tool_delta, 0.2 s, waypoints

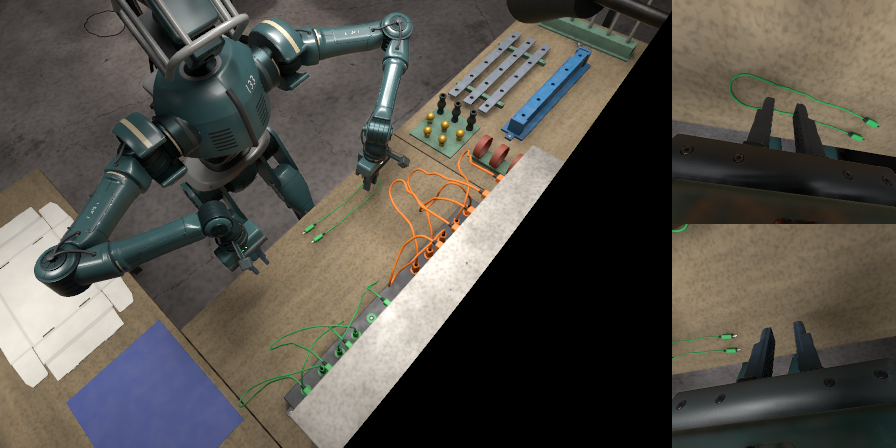R -276 940 439, 21 98 -6, -72 11 -69, 23. L 6 1053 746, -13 99 -8, -59 -14 -80, 23. Base. Camera 1134, -8 86 50, 100 9 0

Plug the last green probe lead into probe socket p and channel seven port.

R491492540493508494500 L487452510512503511500 B500500500
